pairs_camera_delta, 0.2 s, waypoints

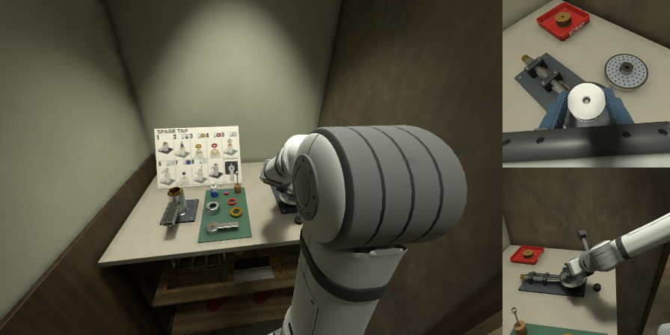R 172 76 709, 47 27 84, 79 31 -54, 50. Base. Camera 1369, 0 -87 -49

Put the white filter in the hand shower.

position x=+0 y=+7 z=+5 rotation rx=-0.3 ry=+0.0 rz=+0.1 grip=-4 | base forward=+0 left=+0 turn_left=+0.0
